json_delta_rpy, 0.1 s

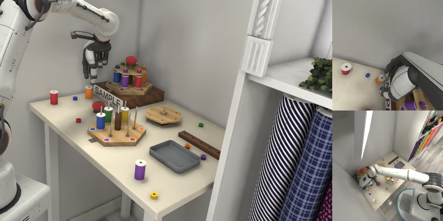R 725 128 110, -1 -1 -100, 71 71 -2, 52, tips 21 30 177, 34 103 178, 9 103 178, -14 57 94, -31 56 85. Camera -412 -619 587, 86 30 -41, 37 -92 12

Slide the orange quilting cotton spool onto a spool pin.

{"arm": {"position": {"x": 4.6, "y": 5.3, "z": -3.8}}}
